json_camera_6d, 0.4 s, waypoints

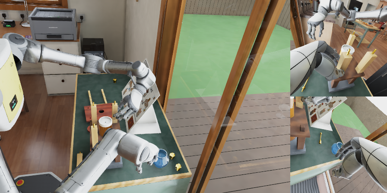R -6 272 863, -9 82 57, 54 -44 72, 40, tips 14 22 134, 25 78 136, 7 78 135, -11 44 71. L -135 81 1043, -77 60 21, -23 -57 79, 19, tips 15 -31 134, 26 -67 135, 6 -67 135, -11 -46 60. Base. Camera 866, 9 -82 -57
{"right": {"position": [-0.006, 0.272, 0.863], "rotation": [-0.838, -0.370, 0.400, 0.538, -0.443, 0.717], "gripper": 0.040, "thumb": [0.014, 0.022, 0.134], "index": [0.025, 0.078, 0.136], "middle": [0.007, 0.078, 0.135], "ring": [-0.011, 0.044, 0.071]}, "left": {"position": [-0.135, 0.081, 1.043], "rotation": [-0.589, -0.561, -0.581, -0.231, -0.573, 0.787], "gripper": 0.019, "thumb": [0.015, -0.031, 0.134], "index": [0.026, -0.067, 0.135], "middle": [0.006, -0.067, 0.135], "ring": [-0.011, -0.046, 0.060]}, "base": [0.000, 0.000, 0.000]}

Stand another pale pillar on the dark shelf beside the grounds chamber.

{"right": {"position": [-0.006, 0.271, 0.863], "rotation": [-0.838, -0.370, 0.401, 0.538, -0.442, 0.718], "gripper": 0.040, "thumb": [0.014, 0.022, 0.134], "index": [0.025, 0.079, 0.135], "middle": [0.007, 0.078, 0.135], "ring": [-0.011, 0.044, 0.070]}, "left": {"position": [-0.136, 0.083, 1.043], "rotation": [-0.589, -0.561, -0.581, -0.230, -0.573, 0.786], "gripper": 0.024, "thumb": [0.015, -0.028, 0.134], "index": [0.026, -0.070, 0.135], "middle": [0.006, -0.071, 0.135], "ring": [-0.011, -0.046, 0.061]}, "base": [0.000, 0.000, 0.000]}
